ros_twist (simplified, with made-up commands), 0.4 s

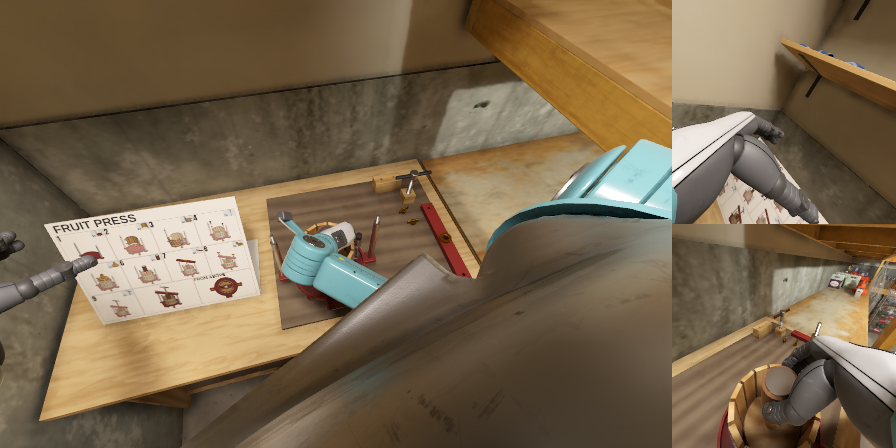R 376 -270 203, 53 -6 -85, -21 -98 -6, 43, tips 15 16 124, 21 74 125, 4 75 125. L 433 120 490, 55 -77 -32, -81 -59 1, 96, tips 15 12 123, 21 -106 124, 4 -106 125. Base. Head -39 55. Camera 71 -46 801, 44 -36 -82, -63 -77 0

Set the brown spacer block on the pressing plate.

right_twist: {linear: {x: 0.000, y: 0.000, z: 0.000}, angular: {x: 0.00, y: 0.00, z: 0.00}}
right_gripper: {position: 0.050}
right_thumb: {thumb_x: -0.004, thumb_y: -0.055, thumb_z: 0.008}
right_index: {index_x: 0.003, index_y: 0.035, index_z: 0.005}
right_middle: {middle_x: -0.003, middle_y: 0.025, middle_z: 0.005}
left_twist: {linear: {x: 0.000, y: 0.000, z: 0.000}, angular: {x: 0.00, y: 0.00, z: 0.00}}
left_gripper: {position: 0.096}
left_thumb: {thumb_x: 0.000, thumb_y: 0.000, thumb_z: 0.000}
left_index: {index_x: 0.000, index_y: 0.000, index_z: 0.000}
left_middle: {middle_x: 0.000, middle_y: 0.000, middle_z: 0.000}
cmd_vel: {linear: {x: 0.000, y: 0.000}, angular: {z: 0.000}}
head: {pan: 0.00, tilt: 0.00}
